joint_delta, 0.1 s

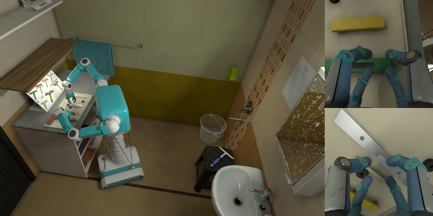R joints 105 93 -114 122 -82 66 72, 371 -410 55, 1 0 -100, -88 48 -1, 35, tips 0 -24 123, 24 0 123, 0 24 123, -24 0 123. L joints 76 4 -53 71 -91 79 -93, 386 -177 63, -30 -49 -82, -91 -13 40, 32, tips 0 23 123, 23 0 123, 0 -23 123, -23 0 123. Torso joints 386. Base. Camera 133 1413 1541, -30 -67 -68, -94 34 7

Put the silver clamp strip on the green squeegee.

R498510499506497503503501t500500500i501500500m500500500r500500500 L500500500500500500500499t500500500i500500500m500500500r500500500 B500500500
